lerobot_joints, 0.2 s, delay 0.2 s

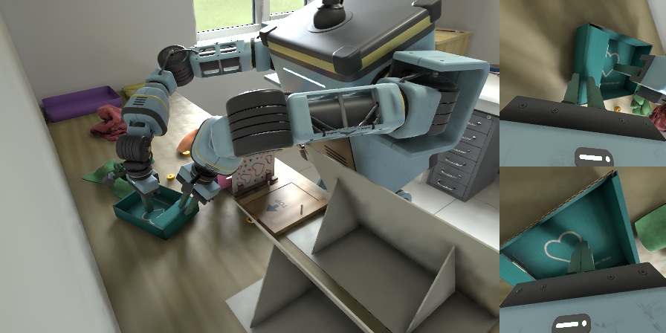R joints 108 29 -117 80 -88 62 -145, 546 -196 814, 1 -1 -100, 28 -96 1, 0. L joints 118 -2 -124 99 -124 48 -30, 456 -93 855, 40 -26 -88, 40 -82 42, 16. Torso joints 454. Base. Camera 594 631 1434, -36 -76 -54, -89 45 -4
{"right_j1.pos": 108.1, "right_j2.pos": 28.6, "right_j3.pos": -116.6, "right_j4.pos": 79.9, "right_j5.pos": -88.1, "right_j6.pos": 62.5, "right_j7.pos": -144.6, "right_grip.pos": 0, "left_j1.pos": 117.6, "left_j2.pos": -2.2, "left_j3.pos": -124.4, "left_j4.pos": 98.6, "left_j5.pos": -123.6, "left_j6.pos": 48.0, "left_j7.pos": -30.0, "left_grip.pos": 15, "t1.pos": 453.6, "forward.pos": 0.0, "left.pos": 0.0, "turn_left.pos": 0.0}

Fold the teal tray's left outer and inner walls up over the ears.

{"right_j1.pos": 107.1, "right_j2.pos": 28.2, "right_j3.pos": -116.7, "right_j4.pos": 79.2, "right_j5.pos": -87.9, "right_j6.pos": 61.8, "right_j7.pos": -145.0, "right_grip.pos": 5, "left_j1.pos": 117.0, "left_j2.pos": -8.6, "left_j3.pos": -123.2, "left_j4.pos": 85.8, "left_j5.pos": -98.5, "left_j6.pos": 54.2, "left_j7.pos": -48.6, "left_grip.pos": 14, "t1.pos": 452.6, "forward.pos": 0.0, "left.pos": 0.1, "turn_left.pos": 0.0}
